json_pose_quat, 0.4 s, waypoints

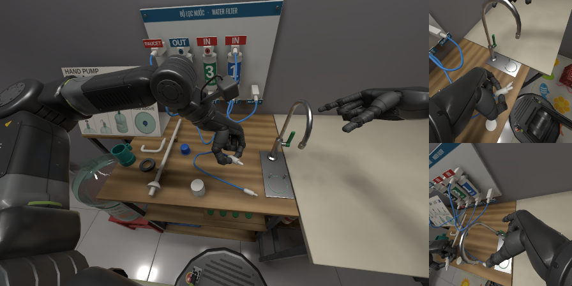R 525 -157 244, -28 81 -52, 95 15 -28, 72, tips 15 -12 123, 15 106 124, 6 44 74, -10 40 66, -21 39 60. L 374 60 176, -47 -25 -85, -82 48 32, 3, tips 18 -33 107, 18 -57 108, 6 -46 62, -10 -43 55, -22 -42 50. Base. Head 18 39. Camera 175 26 482, 61 24 -75, 30 -95 -6
{"right": {"position": [0.525, -0.157, 0.244], "rotation": [0.442, -0.615, -0.617, -0.213], "gripper": 0.072, "thumb": [0.015, -0.012, 0.123], "index": [0.015, 0.106, 0.124], "middle": [0.006, 0.044, 0.074], "ring": [-0.010, 0.040, 0.066], "little": [-0.021, 0.039, 0.060]}, "left": {"position": [0.374, 0.060, 0.176], "rotation": [0.277, 0.512, -0.813, -0.023], "gripper": 0.003, "thumb": [0.018, -0.033, 0.107], "index": [0.018, -0.057, 0.108], "middle": [0.006, -0.046, 0.062], "ring": [-0.010, -0.043, 0.055], "little": [-0.022, -0.042, 0.050]}, "base": [0.000, 0.000, 0.000], "head": [0.312, 0.681]}

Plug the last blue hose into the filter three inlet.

{"right": {"index": [0.016, 0.106, 0.124], "middle": [0.006, 0.043, 0.074], "little": [-0.022, 0.039, 0.060]}, "left": {"position": [0.404, 0.054, 0.253], "rotation": [0.360, 0.648, -0.670, -0.038], "gripper": 0.000, "thumb": [0.020, -0.044, 0.101], "index": [0.021, -0.046, 0.101], "middle": [0.006, -0.046, 0.063], "little": [-0.022, -0.042, 0.051]}}
